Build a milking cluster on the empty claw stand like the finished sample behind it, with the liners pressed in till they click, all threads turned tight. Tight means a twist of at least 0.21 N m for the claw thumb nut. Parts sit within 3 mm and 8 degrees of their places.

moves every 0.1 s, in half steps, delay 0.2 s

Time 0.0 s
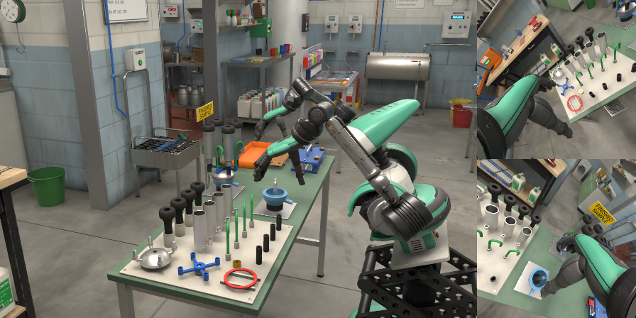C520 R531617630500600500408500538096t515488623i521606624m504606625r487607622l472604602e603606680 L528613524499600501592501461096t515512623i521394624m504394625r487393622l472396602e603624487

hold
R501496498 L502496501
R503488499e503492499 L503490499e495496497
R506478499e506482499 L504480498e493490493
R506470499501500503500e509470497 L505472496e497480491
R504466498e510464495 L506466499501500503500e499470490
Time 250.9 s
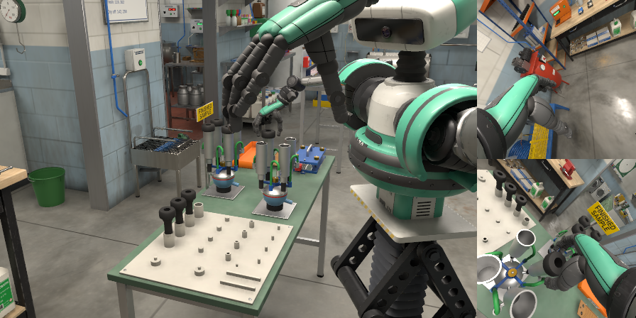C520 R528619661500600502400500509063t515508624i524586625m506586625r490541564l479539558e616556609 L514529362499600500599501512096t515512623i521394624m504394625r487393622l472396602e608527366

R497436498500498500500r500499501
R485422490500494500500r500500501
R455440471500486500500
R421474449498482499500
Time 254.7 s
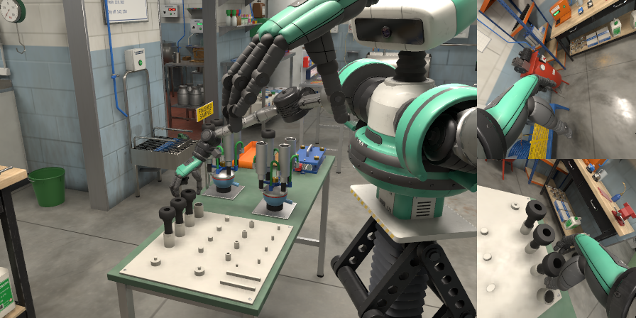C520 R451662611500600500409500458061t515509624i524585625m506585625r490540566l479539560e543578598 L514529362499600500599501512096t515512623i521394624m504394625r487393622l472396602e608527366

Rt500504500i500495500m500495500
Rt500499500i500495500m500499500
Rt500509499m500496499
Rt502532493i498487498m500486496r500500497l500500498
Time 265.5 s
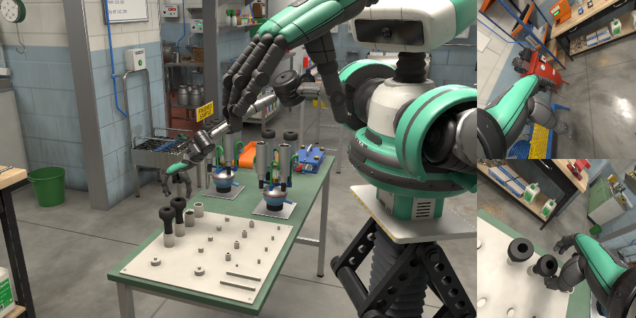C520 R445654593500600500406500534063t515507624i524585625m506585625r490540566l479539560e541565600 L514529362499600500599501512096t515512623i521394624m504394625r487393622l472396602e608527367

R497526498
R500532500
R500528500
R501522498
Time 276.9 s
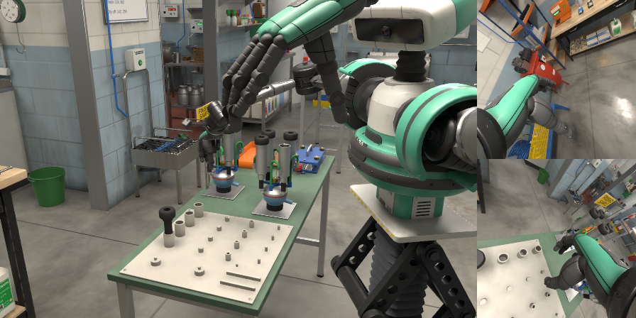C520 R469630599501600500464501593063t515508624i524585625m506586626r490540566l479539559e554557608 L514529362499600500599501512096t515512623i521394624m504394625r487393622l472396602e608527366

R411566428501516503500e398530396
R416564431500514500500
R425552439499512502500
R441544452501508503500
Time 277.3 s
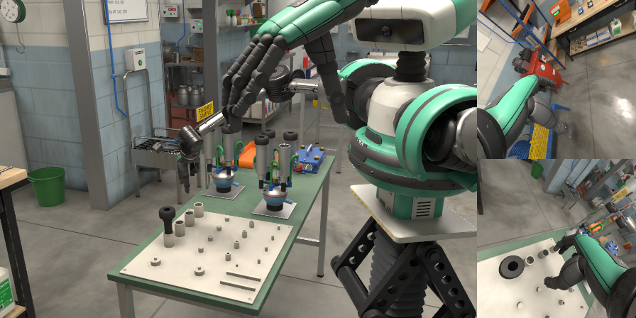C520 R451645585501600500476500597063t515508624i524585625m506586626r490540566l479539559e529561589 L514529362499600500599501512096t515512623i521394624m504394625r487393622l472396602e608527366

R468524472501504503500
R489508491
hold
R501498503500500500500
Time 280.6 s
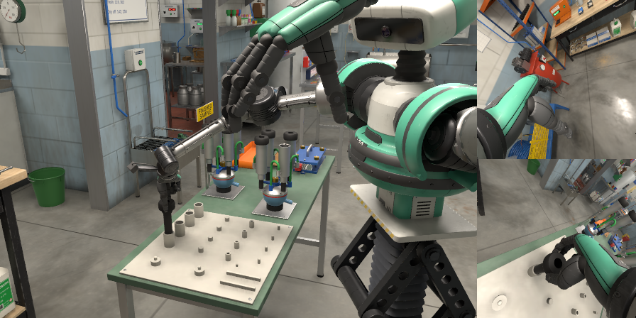C520 R438652574500600500481500598045t516516624i524575625m504576625r490540560l479540554e518570569 L514529362499600500599501512096t515512623i521394624m504394625r487393622l472396602e608527366

R567426536498434499500
R589444546498436499500
R605456551498440499500t505553476r499501499l500501499
R609460552499444497500
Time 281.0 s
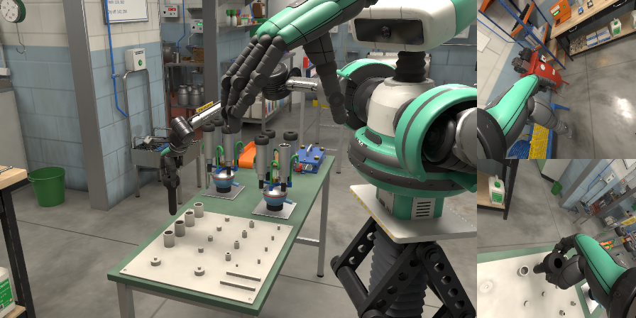C520 R445633578500600500447499585045t516516624i524575625m504576625r491541557l479540552e532556592 L513529362499600500599501512096t515512623i521394624m504394625r487393622l472396602e608527366

R611462550499446497500
R609462552498448499500r500502499l500501500
R608462553498450499500e668556523
R610460555498452499500
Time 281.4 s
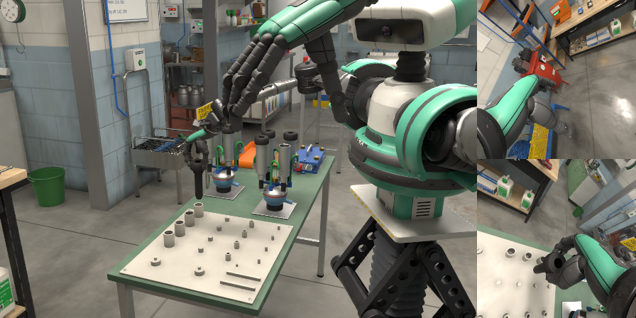C520 R467624589500600501417499556045t515516624i524575625m504576625r490542557l478541551e563558612 L514529362499600500599501512096t515512623i521394624m504394625r487393622l472396602e608527366

R608456551498452499500
R606450554499452497500e627540473
R604442553499452497500e603534466
R601438551498452499500e582530465
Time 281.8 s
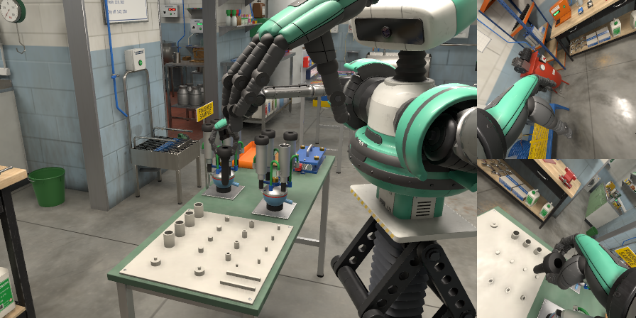C520 R490615601499600501403499524045t515516624i524575625m504576625r490543556l478542551e597570613 L514529362499600500599501512096t515512623i521394624m504394625r487393622l472396602e608527366

R599432550498450499500e560522470
R595430552498448499500e536518478
R591430554499444497500e514512490
R589432558499440497500t504553476
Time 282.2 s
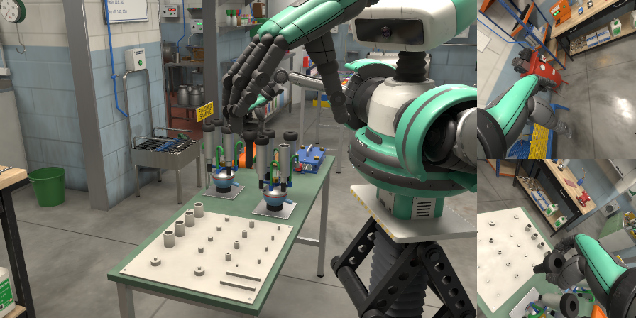C520 R511602611499600501401499490045t515516624i524575625m504576625r490543556l478542551e616576606 L514529362499600500599501512096t515512623i521394624m504394625r487393622l472396602e608527366

R584444562498434496500
R579456563497432498500
R567480558497430498500e477460521
R554498549499436497500e486448517
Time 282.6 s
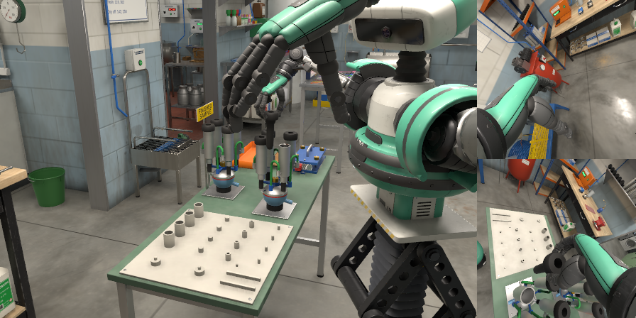C520 R530590623499600502414500450045t514516624i524575625m504576625r490543556l478542551e617577605 L514529362499600500599501512096t515512623i521394624m504394625r487393622l472396602e608527366

R531502530499458497500e489456514
Re494482506
hold
R500498500
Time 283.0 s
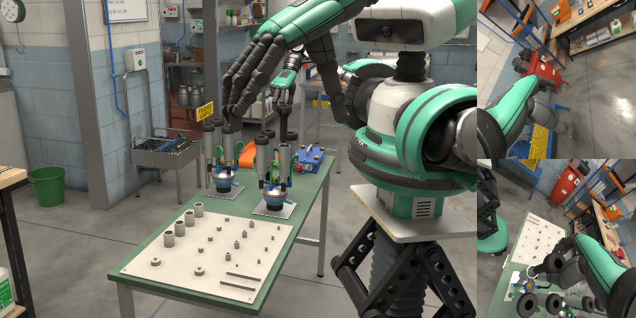C520 R541588633499600501442500419045t514516624i524575625m504577625r490543556l478542551e614570608 L514529362499600500599501512096t515512623i521394624m504394625r487393622l472396602e608527366

R500500500
R503510499503500499500e509494497
R506520499e520492491
R506526499503500499500e519488493
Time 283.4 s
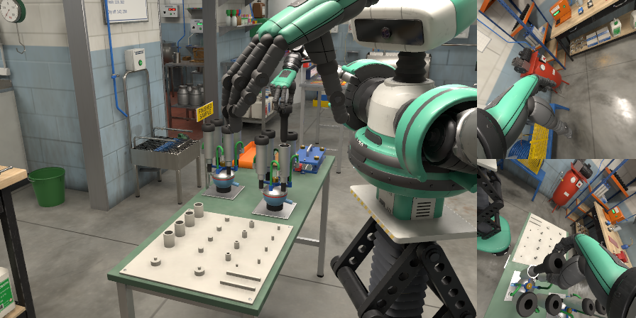C520 R542588633499600500443500418045t514516624i524575625m504577625r490543556l478542551e614569609 L514529362499600500599501512096t515512623i521394624m504394625r487393622l472396602e608527366

R503532499e517494492
R500544500
R500554500
R500564500
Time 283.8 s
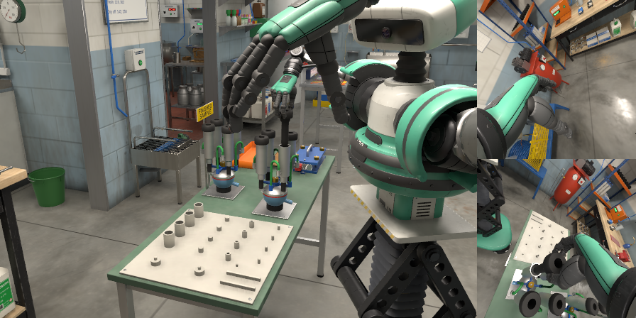C520 R542593633500600502443502418045t514516624i524575625m504577625r490543556l478542551e617567607 L514529362499600500599501512096t515512623i521394624m504394625r487393622l472396602e608527366

R502566501
R502562501
R501558498
R501548498
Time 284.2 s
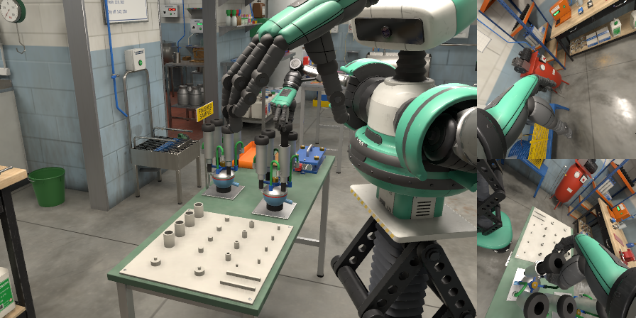C520 R542606633500600502443502418045t514516624i524575625m504577625r490543556l478542551e619569606 L514529362499600500599501512096t515512623i521394624m504394625r487393622l472396602e608527366

R500538500
R500530500
R500526500
R502520501
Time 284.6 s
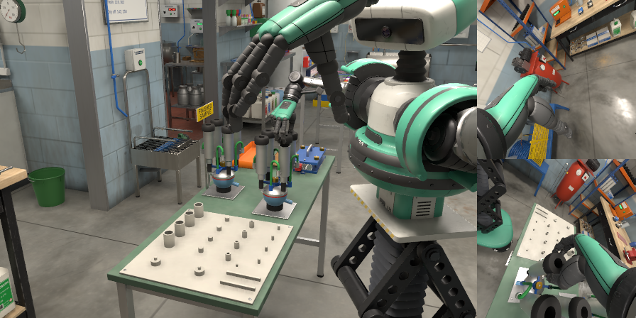C520 R542617633500600502443501418045t514516624i524575625m504577625r490543556l478542551e620571605 L514529362499600500599501512096t515512623i521394624m504394625r487393622l472396602e608527366

R503520499500500500500
R502526501
R502530504t507554476e499516497
R501532506e498512499
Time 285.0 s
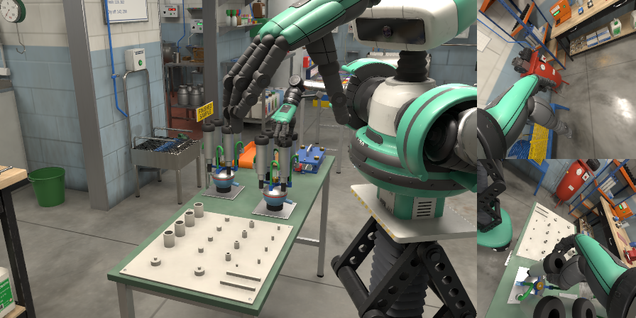C520 R542619632498600502443501418045t514516624i524574625m504576625r490543556l478542551e620572605 L514529361499600500599501512096t515512623i521394624m504394625r487393622l472396602e608527366

R501532506
R503532507
hold
R502524508
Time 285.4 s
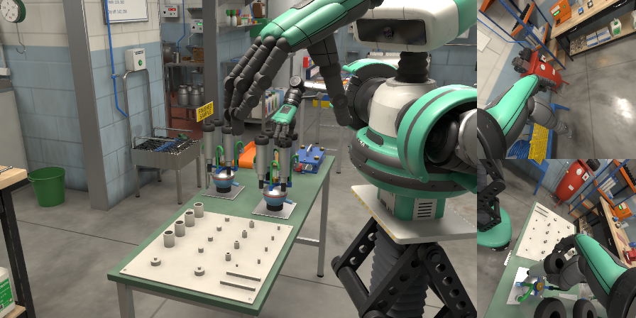C520 R542620632498600503443501418044t513515624i524574625m504576625r490543556l478542551e620573605 L514529361499600500599501512096t515512623i521394624m504394625r487393622l472396602e608527366

R502516508
R501508506
R501504506
R502504504
R502504501
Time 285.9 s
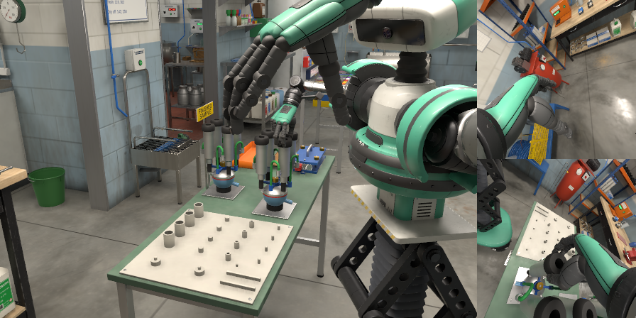C520 R542620632498600502443501418044t514515624i524573625m504576625r490543556l478542551e620573605 L514529362499600500599501512096t515512623i521394624m504394625r487393622l472396602e608527366

hold
hold
R499500502500500500500
hold
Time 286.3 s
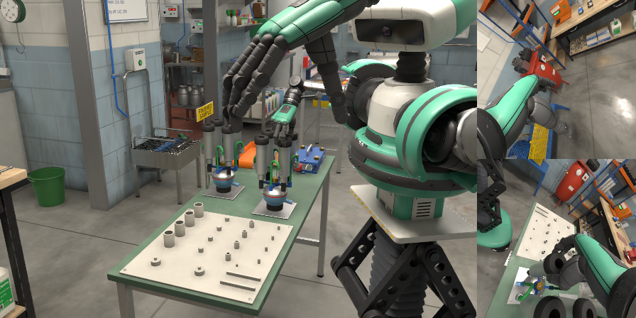C520 R542620632498600502443501418044t514515624i524574625m504576625r490543556l478542551e620572605 L514529362499600500599501512096t515512623i521394624m504394625r487393622l472396602e608527366

hold
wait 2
R500500500500500500500
hold
hold
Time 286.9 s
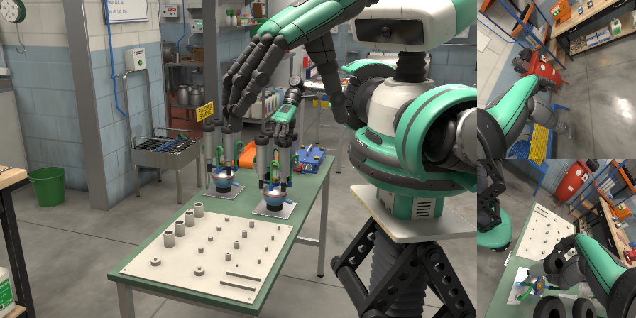C520 R542620632498600502443500418044t514516624i524574625m504576625r490543556l478542551e620572605 L514529362499600500599501512096t515512623i521394624m504394625r487393622l472396602e608527366

hold
Rt505543486i497479495m501478493
R502502501501500498500t501516498i499493499m501492499
Rt500499500i500501500m500500501
Rt500499500m500501500
R502504501t500500499i500502500m500502500
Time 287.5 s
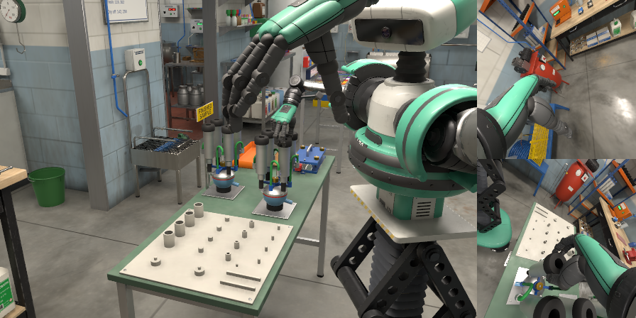C520 R542620633498600502443500418046t514515624i524574625m504576625r490543556l478542551e620572605 L514529362499600500599501512096t515512623i521394624m504394625r487393622l472396602e608527366

Rt500499500i500502500m500502500
Rt500496500i500505500m500505500r500499501l500499501
Rt501491500i500511500m501512500r500500503l500500503
Rt501489500i500515500m502515500r500499504l500499504
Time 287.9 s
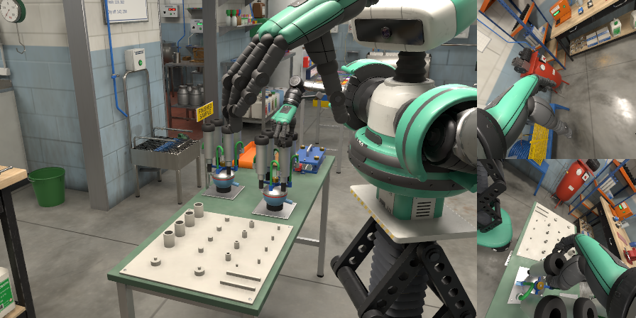C520 R542620633499600502443501418051t514512624i524577625m504579625r490543556l478542551e620572605 L514529362499600500599501512096t515512623i521394624m504394625r487393622l472396602e608527366

Rt501490500i500514500m502514500r500497505l501497504
Ri499507500m501506500r500498506l501498505
Rt500498500m501500500
Rr500500502
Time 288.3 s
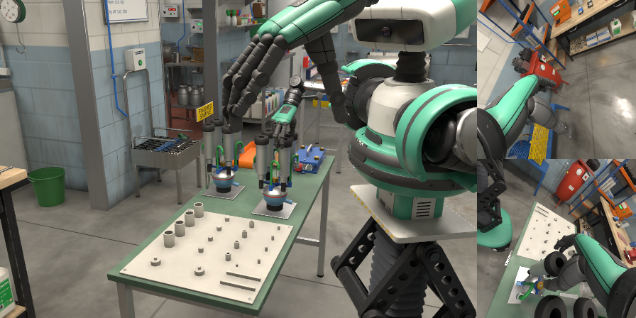C520 R542620633499600502443501418078t515501624i524593625m505595626r490541560l478540555e620572605 L514529362499600500599501512096t515512623i521394624m504394625r487393622l472396602e608527366

R500496500t500501500r500500502l500500501
R500492500
R500476500
R498458499
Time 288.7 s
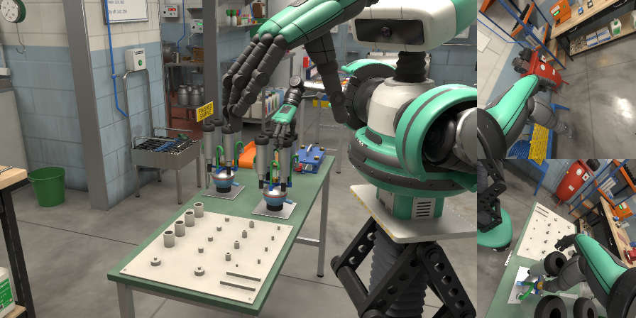C520 R542620633499600502443501418081t515499624i523595625m506595626r490540565l478539559e620572605 L514529362499600500599501512096t515512623i521394624m504394625r487393622l472396602e608527366

R491430496
R481412492
R460418481
R445438474
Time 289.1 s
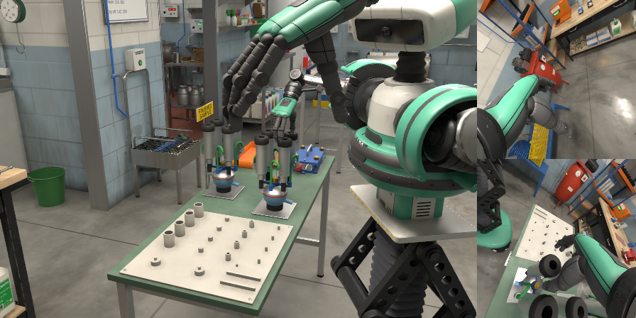C520 R542611632499600502443501418080t515499624i523595625m506595626r490540566l478539559e620570606 L514529362499600500599501512096t515512623i521394624m504394625r487393622l472396602e608527366

R460466481
hold
hold
R502500501
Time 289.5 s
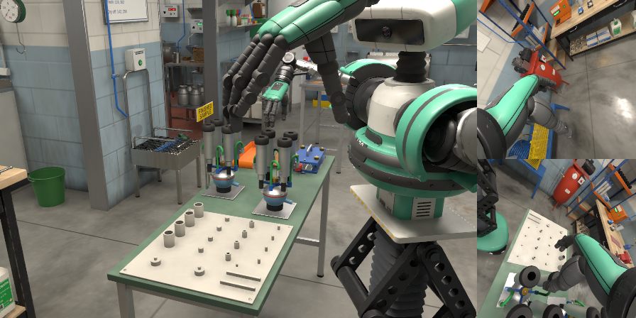C520 R533598628499600502443501418080t515499624i523595625m506595626r490540566l478539559e614567609 L514529362499600500599501512096t515512623i521394624m504394625r487393622l472396602e608527366

hold
hold
hold
hold
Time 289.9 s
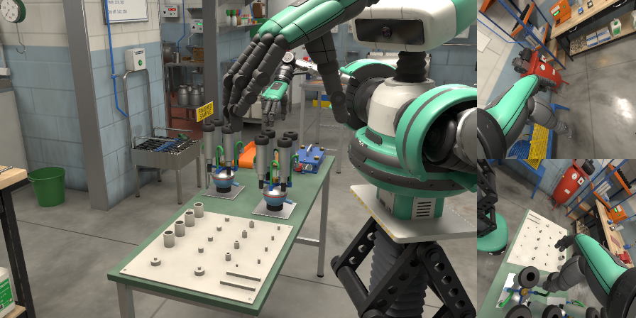C520 R533598628499600502443501418080t515499624i523595625m506595626r490540566l478539559e614567609 L514529362499600500599501512096t515512623i521394624m504394625r487393622l472396602e608527366

hold
hold
hold
hold
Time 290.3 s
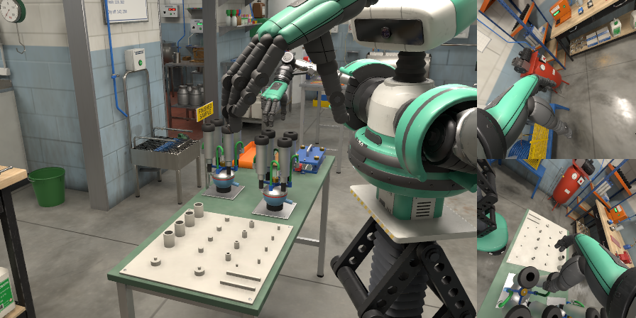C520 R533598628499600502443501418080t515499624i523595625m506595626r490540566l478539559e614567609 L514529362499600500599501512096t515512623i521394624m504394625r487393622l472396602e608527366

hold
hold
hold
hold
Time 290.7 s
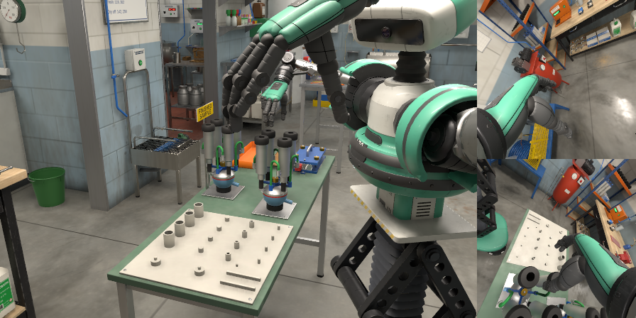C520 R533598628499600502443501418080t515499624i523595625m506595626r490540566l478539559e614567609 L514529362499600500599501512096t515512623i521394624m504394625r487393622l472396602e608527366

hold
hold
hold
hold
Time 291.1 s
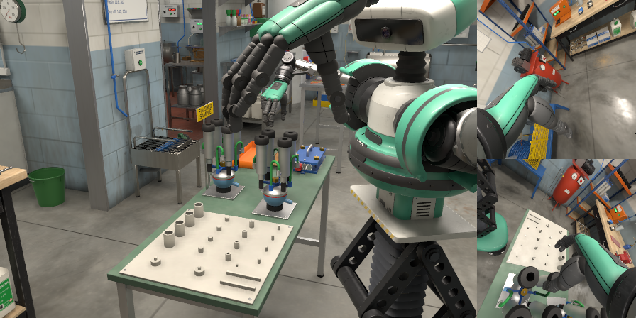C520 R533598628499600502443501418080t515499624i523595625m506595626r490540566l478539559e614567609 L514529362499600500599501512096t515512623i521394624m504394625r487393622l472396602e608527366

done
